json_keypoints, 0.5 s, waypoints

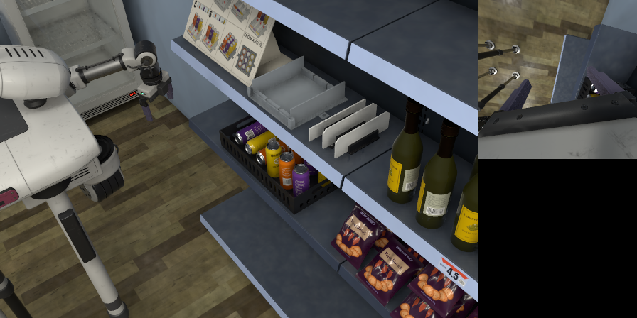R 548 259 241, 4 12 -99, 90 42 9, 110. Base. Camera 90 -1113 1259, 35 65 -68, 83 -55 -11
{"arm": {"points": [542.5, 244.3, 360.1, 489.2, 231.2, 235.2, 606.5, 285.9, 247.0]}, "base": [0.0, 0.0, 0.000]}

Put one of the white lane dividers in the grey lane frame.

{"arm": {"points": [545.1, 174.3, 344.7, 518.3, 136.5, 227.9, 587.0, 165.2, 226.6]}}
